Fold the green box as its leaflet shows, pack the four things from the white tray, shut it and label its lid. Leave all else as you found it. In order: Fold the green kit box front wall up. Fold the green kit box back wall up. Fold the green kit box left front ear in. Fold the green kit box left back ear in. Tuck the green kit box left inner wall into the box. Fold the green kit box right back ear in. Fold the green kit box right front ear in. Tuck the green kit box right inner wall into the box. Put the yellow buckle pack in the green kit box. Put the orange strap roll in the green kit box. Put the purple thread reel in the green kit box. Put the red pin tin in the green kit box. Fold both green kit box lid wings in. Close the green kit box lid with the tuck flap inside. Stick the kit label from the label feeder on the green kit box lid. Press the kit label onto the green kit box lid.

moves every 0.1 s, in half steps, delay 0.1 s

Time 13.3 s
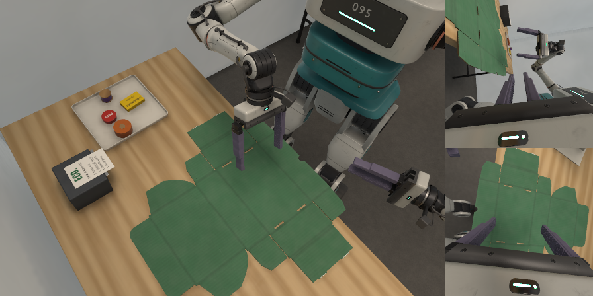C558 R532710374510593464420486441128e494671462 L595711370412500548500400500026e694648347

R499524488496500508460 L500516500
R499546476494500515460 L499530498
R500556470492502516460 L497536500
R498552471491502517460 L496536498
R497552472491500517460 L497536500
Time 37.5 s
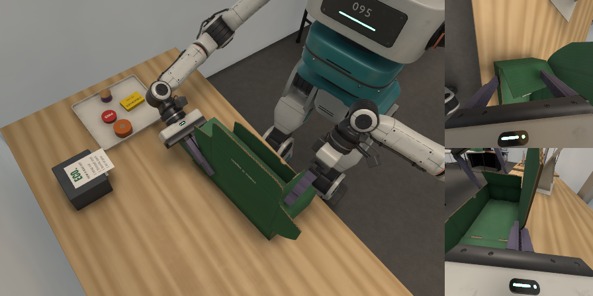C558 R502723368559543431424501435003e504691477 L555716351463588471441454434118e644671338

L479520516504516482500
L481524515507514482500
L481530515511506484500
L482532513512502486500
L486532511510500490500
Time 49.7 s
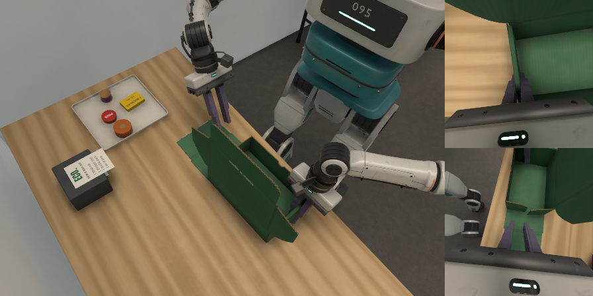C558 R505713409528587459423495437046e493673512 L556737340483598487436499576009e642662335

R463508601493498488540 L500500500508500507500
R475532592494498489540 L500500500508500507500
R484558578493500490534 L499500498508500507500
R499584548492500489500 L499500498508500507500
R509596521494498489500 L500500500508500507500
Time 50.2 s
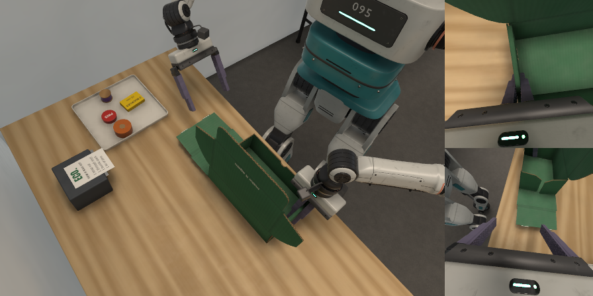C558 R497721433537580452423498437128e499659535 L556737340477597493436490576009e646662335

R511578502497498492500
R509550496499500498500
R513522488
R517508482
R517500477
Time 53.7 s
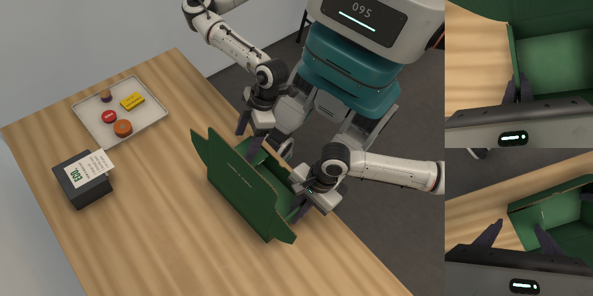C558 R521721386483598487532493406090e491659457 L556737340483598486436500577009e641662335

R482542483510444507475
R487538492506462505500
R490532500502480503488
R490528507
R492522509500500500490
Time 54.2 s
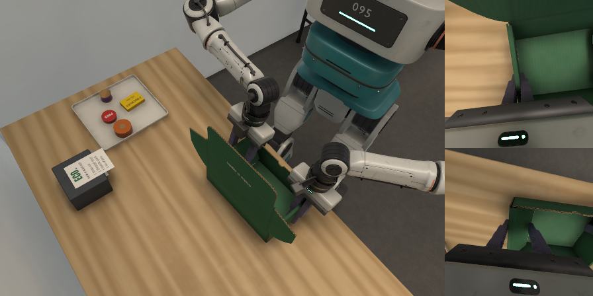C558 R518731383484598487564500423050e491660457 L556737340483598486436500577009e641662335

R492516509
R492512509500500500479
R491506512
R488502517501500502490
R488502514502502503490
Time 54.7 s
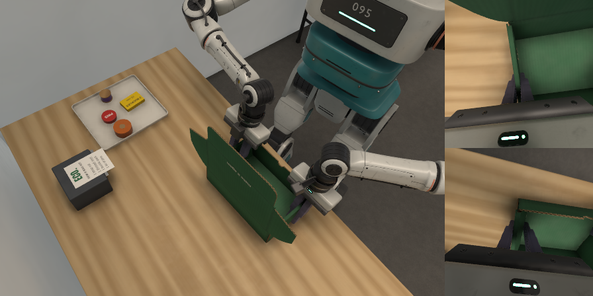C558 R516734385485598485564498423024e490661461 L556737341483598486436500577009e640662335

R490500510505502504490
R493500508505500504490
R495500506504500502491
R496500505502500503492
R496498505502500503493
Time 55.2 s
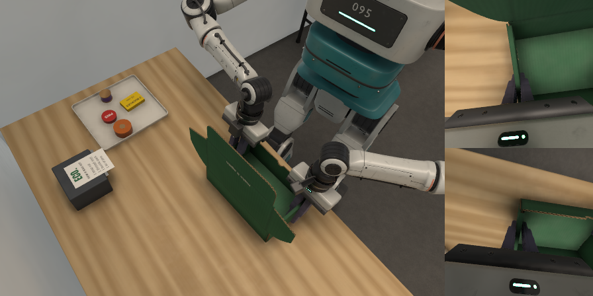C558 R516734386485598486564499423013e489661461 L556737341483598486436500577009e640662335

R498498504504500502494
R498498501503502500495
R498498501500502500495
hold
hold
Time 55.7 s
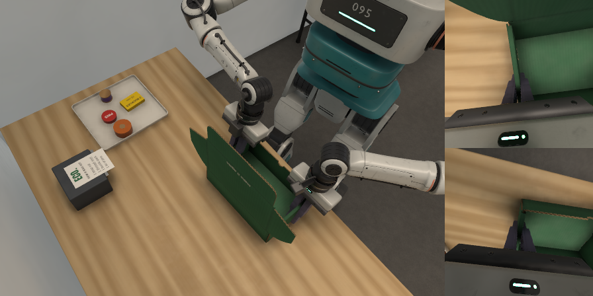C558 R515733387484598486564500423009e490661461 L556737341483598486436500577009e640662335

R498506501
R498516501
R498524504
R498532504
R498540504
R498542504
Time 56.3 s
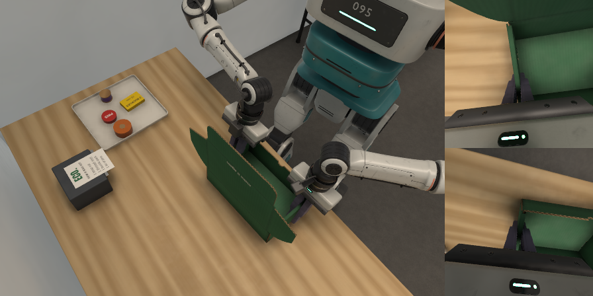C558 R515735386483598486564500423010e490662461 L556737341483598486436500577009e640662335

R498534504
hold
hold
hold
R500512503
R494500499500498500500 L496498498
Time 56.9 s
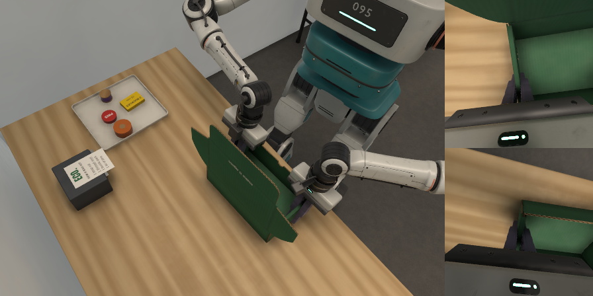C558 R515737386483598486564500423009e490663461 L556737341483598486436500577009e641662335

R472490489500494500500 L482488496500494500500e480490500
R446482478500488500500 L465482494500488500500
R435484474501486502500 L457486493500486500500
R434494472500486503500 L457494493500486500500
R434502472498486501500 L457502493498484501500
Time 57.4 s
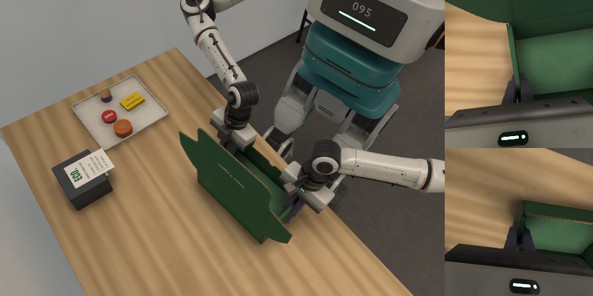C558 R503735381485598484572500430009e489659462 L548734339485598485429500570009e631661336

R438506474498488501500 L459508496498486501500
R461510485500492503500 L475510497498492501500
R485510494 L490512497
hold
R500502500500500500500 L502504499
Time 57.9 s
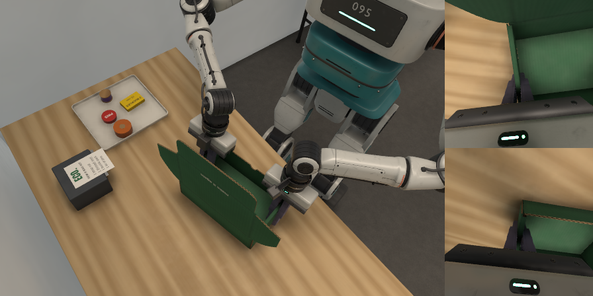C558 R494737377486598483576500435009e489659462 L542737339485597483424500565009e625663339

hold
hold
R500500500500500500521 L502500499500500500521
hold
hold
L500500500
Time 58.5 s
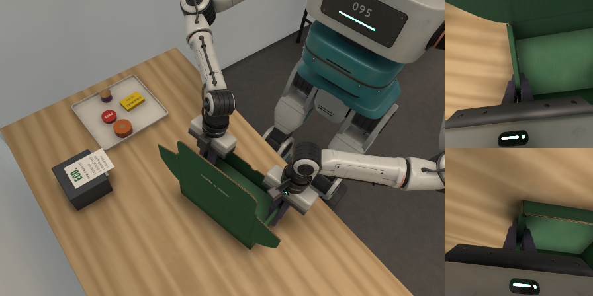C558 R494737378486598483576500435030e489659462 L542737338486598483424500565009e626663338

hold
hold
R500494500 L500494503
R500466500 L501466502
R500434500 L500436500
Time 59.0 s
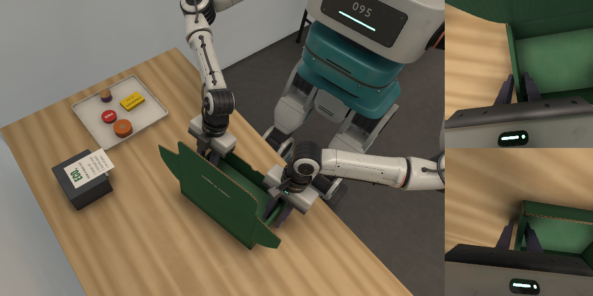C558 R494734378486598483576500435030e489658462 L542734339486598483424500565030e626661338

R500418500e488458501 L499420498
R500420503502504499511e490458500 L503418500500500500507
R496420518502526496500e491464504 L519412498
R490422533501550492521e490468513 L542410493500498497513
R481428545501562492500 L561420474
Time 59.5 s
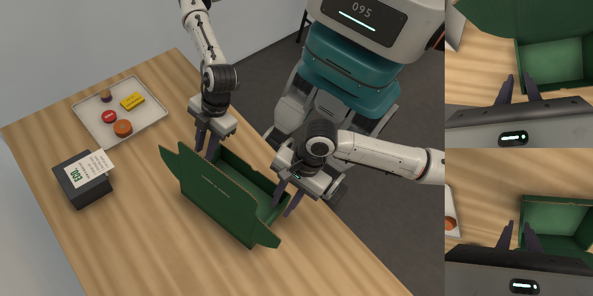C558 R493712381486598486562498422042e485648464 L546711338485597483424500565043e629651334

R473438553501564492520 L572438456500500500506
R463450561500564490500 L582458445
R452462569500562490510 L588468451502500499506
R438478580501560492500 L593470480
R431490588501558492508 L594466511500500500505
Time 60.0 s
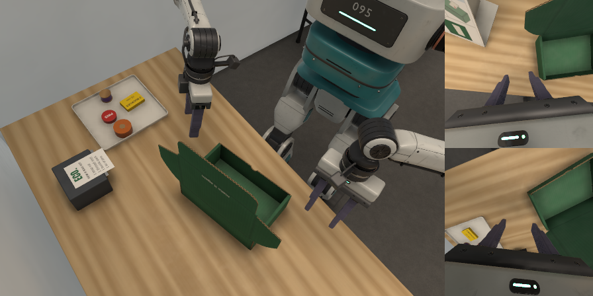C558 R481700399488599494507494400072e482644477 L569698327485597483424500565055e652646331

R429500592501554492500 L591466541
R427506593502550493507e497494575 L580468555500500497500
R427514593502546493500e501496574 L547482539
R426516591501542494507e504496572 L515496516
R428520590501540494500 Le499496498
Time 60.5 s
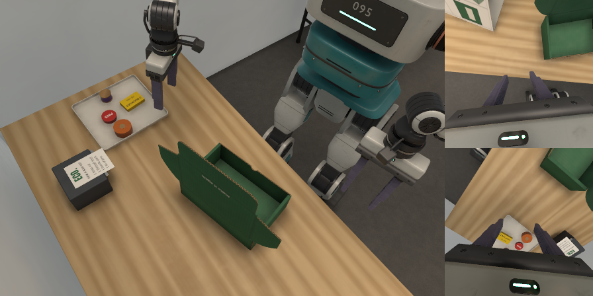C558 R462702424494600498462496408094e481643498 L585692336485597483424500565060e667643333

R428518590501538494506
R429520592501536494500
R431522590500536497506
R433522586500536497500 L500500500
R438518577500532497500
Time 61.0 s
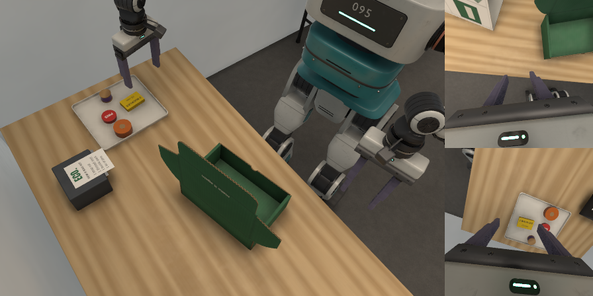C558 R443707448498600500432499427106e484643512 L585692336486598483424500565060e666642333

R460512550500520497500
R481506522
R495502506
R498500501501500502500
hold
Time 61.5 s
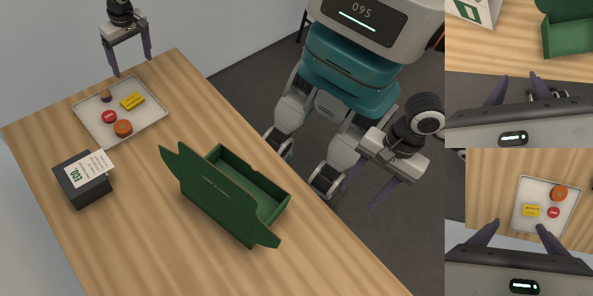C558 R437709455500600500425500433106e485643514 L585692336486598483424500565060e666642333

hold
hold
L498502501
L498504504503502500500
L496506508505504504500
L496508511509506506500
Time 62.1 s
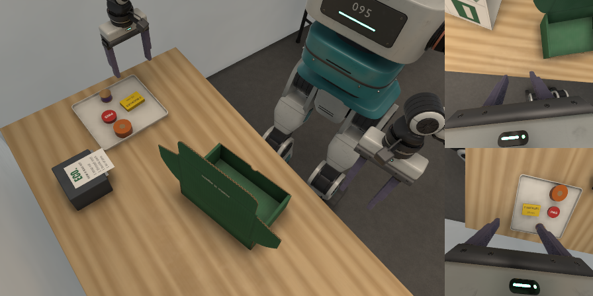C558 R437709455499600500425500433106e485643513 L584692337485598485425498566060e667642333

L494510515510510507500e516496505
L489510518513512510500e522496506
R500502500 L487510522515512514500e526496508
L485510526518514514500e526502508
L482504526519514518500e533500510
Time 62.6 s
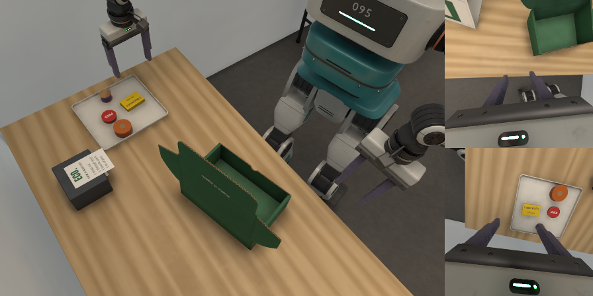C558 R437709455499600500425500433106e485643513 L581695343474597500434482573060e672642335

L478502524520514523500e537496512
L474496522521512527500e538496514
L472488519519510531500e538500517
L468480514518508537500e543502520
L464470509517504542500e544494522
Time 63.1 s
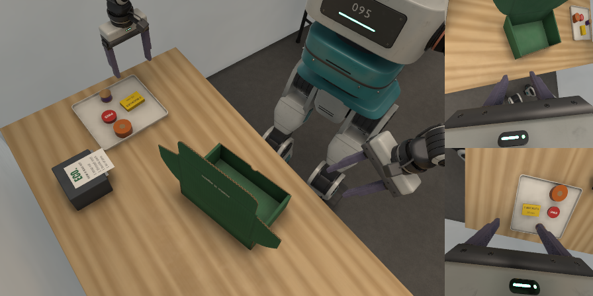C558 R437709455499600500425500433106e485643513 L574693348451585520451454574060e682642339

L459458506515502546500
L450438508514502552500
L446422511515502556500
L442412514515502556500
L444404512513498553500
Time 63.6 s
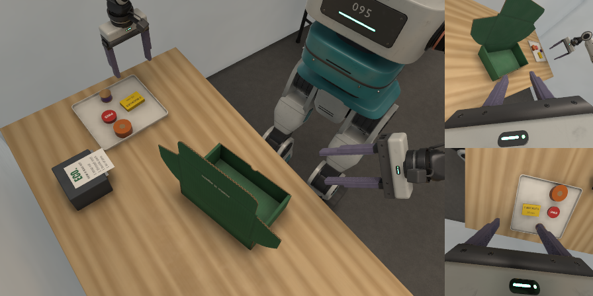C558 R437709455499600500425500433106e485644513 L561676351419549532482427566060e690642343

L449402506513494550500
L458404491513488548500
L464412472513482543500
L471424455512476539500
L478440439511470532500e502518503
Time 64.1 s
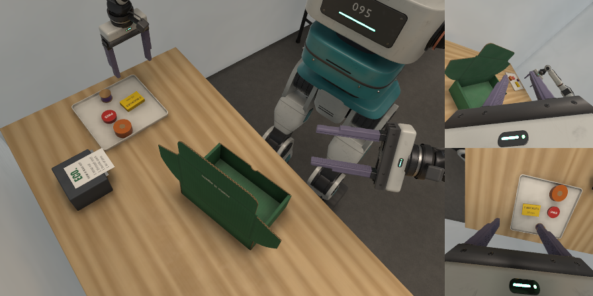C558 R437709455499600500425500433106e485644513 L550651346403507522507418556060e690647344

L489460426511464522500e504514505
L495482418512462513500e505520506
L501508416514462505500e502522506
L507530417512462496500e502520506
L513550428512466486500e505518506
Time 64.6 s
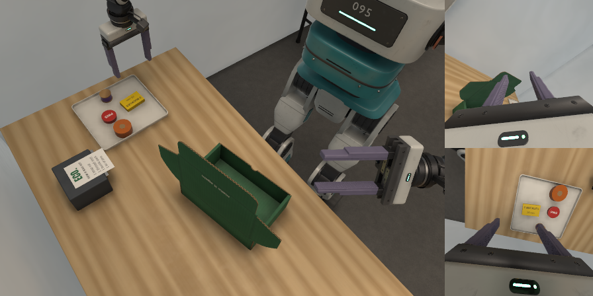C558 R437709455499600500425500433106e485643513 L549649324401498488496412548060e690651345

L518570441516470478500e503520508
L523586457517476472500e504522509
L528594474520482467500e504520509
L530598493528488464500e502516506
L528594511539490465500e496510501
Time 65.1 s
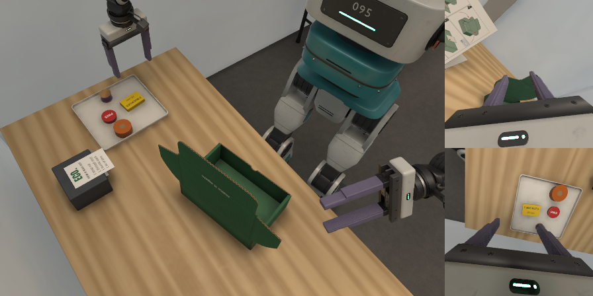C558 R437709455499600500425500433106e485643513 L556672314409528471464411527060e692656347

L528580527551488468500e493510498
L528560537558484471500e487504492
L529542541557480472500e483500488
L529532545553478474500e480500487
L532526546551478474500e482496486
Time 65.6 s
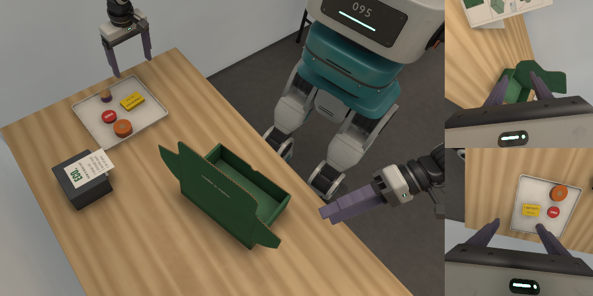C558 R437709455499600500425500433106e485643513 L564688325426565483440425471060e688657345

L535520546545480473500e482492486
L537514545538480474500
L538512544533482475500
L540510540529484475500
L538506537523486477500
